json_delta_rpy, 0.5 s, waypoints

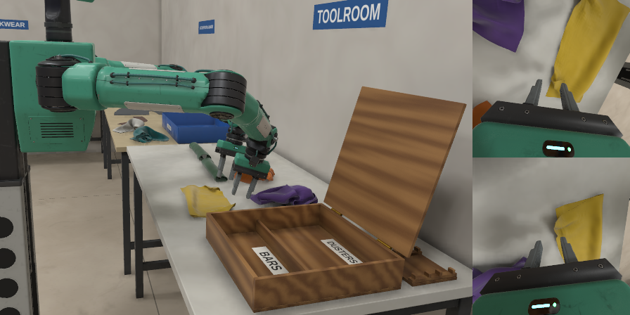R 593 -104 914, -25 15 -96, -95 17 27, 38. L 590 92 915, -26 -14 -95, -95 -12 28, 38. Base. Camera 175 -1433 1378, 28 93 -24, 96 -28 4

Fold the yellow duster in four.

{"right": {"position": {"x": -60.3, "y": 41.6, "z": 75.8}, "rotation": {"roll": -5.2, "pitch": -14.3, "yaw": -27.2}, "grip": 0.37}, "left": {"position": {"x": 13.7, "y": 21.1, "z": 76.0}, "rotation": {"roll": 7.9, "pitch": -5.5, "yaw": 26.1}, "grip": 0.37}, "base": {"forward": 0.0, "left": -0.1, "turn_left": 0.0}}
